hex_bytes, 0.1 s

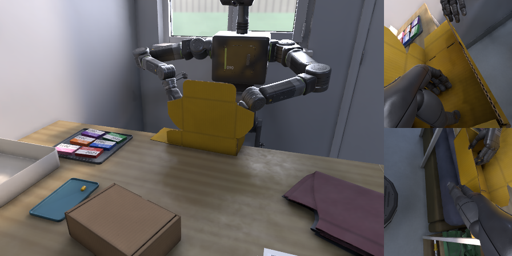R -65 487 1272, -8 99 11, 60 14 -79, 29, tips 56 104 74, 27 143 97, 4 154 102, -18 145 97, -39 120 88. L 136 503 1017, 2 100 -1, 97 -2 -26, 47, tips 15 -16 124, 21 -76 125, 4 -78 125, -12 -78 122, -27 -80 109. Base. Camera 1321, 0 40 92, 100 0 0

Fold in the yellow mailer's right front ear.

71F8787D38017D6781B238008008008008008008008008008027F280E8008008008008008008008008006CC80080080080080080080C8027F7800800800800800800800800800
